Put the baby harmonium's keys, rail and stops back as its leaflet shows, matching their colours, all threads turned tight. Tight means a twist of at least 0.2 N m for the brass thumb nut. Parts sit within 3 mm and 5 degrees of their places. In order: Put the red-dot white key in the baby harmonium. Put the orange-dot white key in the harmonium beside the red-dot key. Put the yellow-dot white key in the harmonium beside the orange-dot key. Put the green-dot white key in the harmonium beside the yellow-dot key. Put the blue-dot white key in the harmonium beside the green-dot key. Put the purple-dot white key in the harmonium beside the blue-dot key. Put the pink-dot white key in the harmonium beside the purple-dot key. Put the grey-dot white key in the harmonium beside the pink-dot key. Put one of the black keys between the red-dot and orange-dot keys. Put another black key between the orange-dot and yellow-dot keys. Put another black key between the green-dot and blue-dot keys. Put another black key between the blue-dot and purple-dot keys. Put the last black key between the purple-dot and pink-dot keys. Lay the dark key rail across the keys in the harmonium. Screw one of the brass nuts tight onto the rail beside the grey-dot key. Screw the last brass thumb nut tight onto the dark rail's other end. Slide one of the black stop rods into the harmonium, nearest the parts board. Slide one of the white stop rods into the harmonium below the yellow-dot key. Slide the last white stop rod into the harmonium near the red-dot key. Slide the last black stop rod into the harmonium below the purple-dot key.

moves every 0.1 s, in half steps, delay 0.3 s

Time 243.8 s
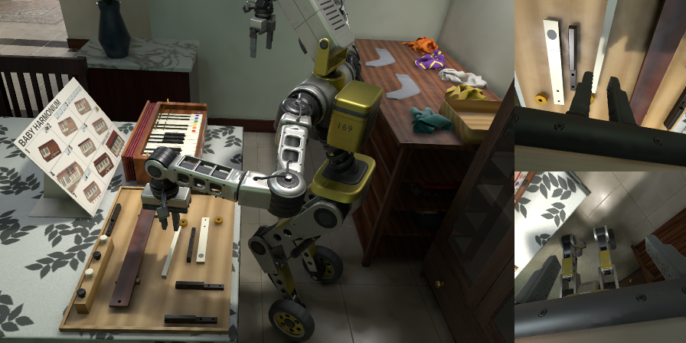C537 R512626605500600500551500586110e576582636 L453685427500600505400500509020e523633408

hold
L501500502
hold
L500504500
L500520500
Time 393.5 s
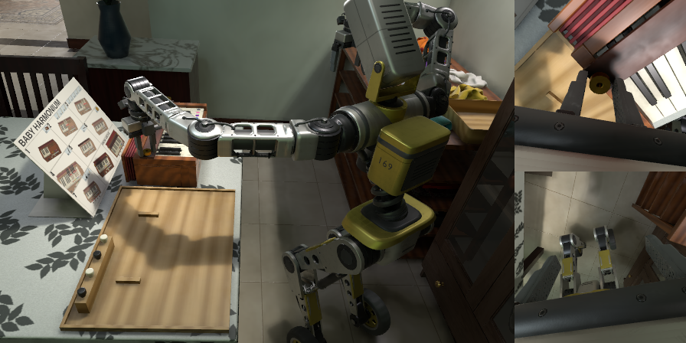C537 R587626578500600500584500554110e658582575 L422675500500600500571500571033e475628451

L500500500500390500500
L500498500500390500500
L500500500500390500500
L500502500500390500500
L500500500500390500500
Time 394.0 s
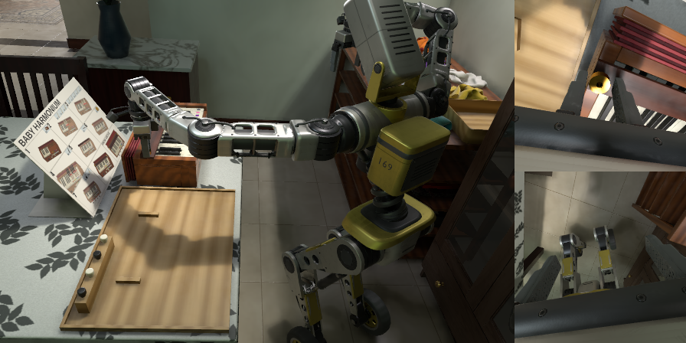C537 R587626577500600500584500554110e658582575 L422674500500600500473500596033e475627451

L500500500500388500500
L500500500500388500500
L500500500500390500500
L501500502500398500500
L500500500500436500500
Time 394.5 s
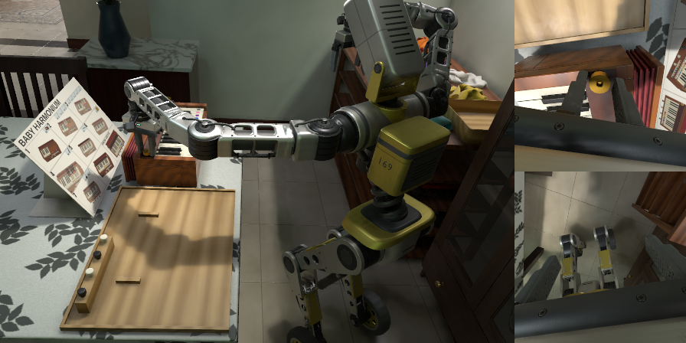C537 R587626577500600500584500554110e658582575 L422674500500600500403500524033e475628451

hold
hold
hold
hold
L500500500500500500467
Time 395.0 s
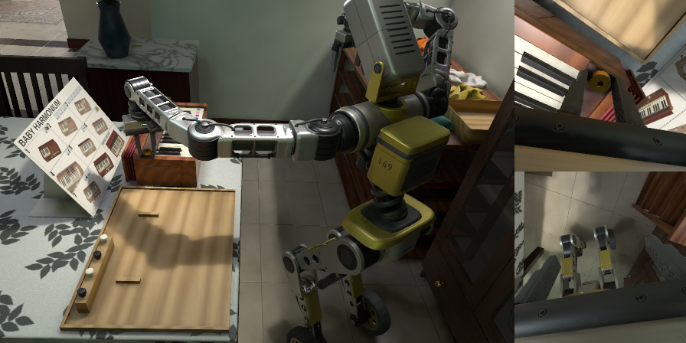C537 R587626577500600500584500554110e658582575 L422674500500600500406500465033e475628451

hold
L500500500
hold
L500500500500508500500
L500500500500546500500
L500500500500588500500
Re502500499 L500500500500608500500e500492500
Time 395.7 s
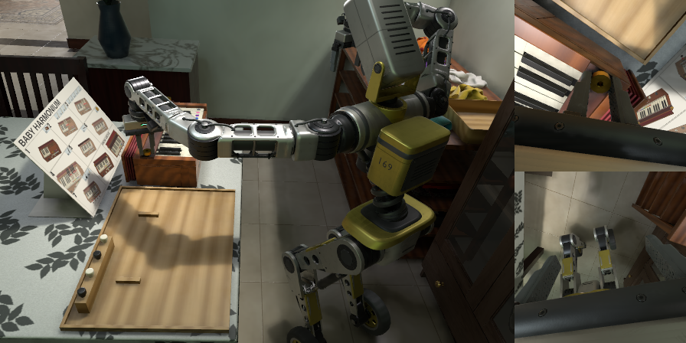C537 R587626577500600500584500554110e658582575 L422674500500600500406500465024e475628451

L500500500500610500500
L500500500500610500500
L500500500500610500500
L500500500500610500500
L500500500500610500500
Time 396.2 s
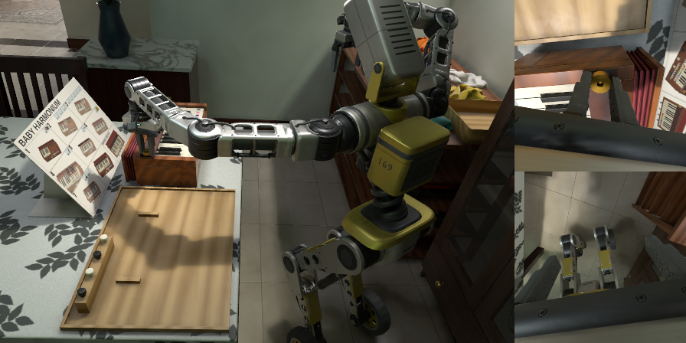C537 R587626577500600500584500554110e658582575 L422674500500600500408500540024e475627451

L498500501500610500500
L498500501498612501500
L498500501498612501500
L498500501500610500500
L498500501500610500500
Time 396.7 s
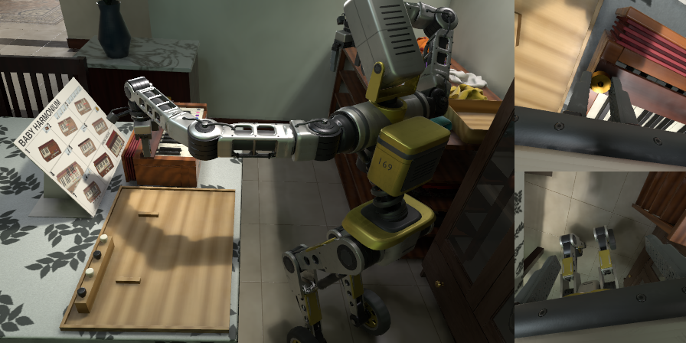C537 R587626577500600500584500554110e658582574 L422674500500600500490500599024e475628451

L498500501500610500500
L500500503500610500500
Re500500500 L500500503500612500500e500492500
L500500503500612500500
L500500503500610500500
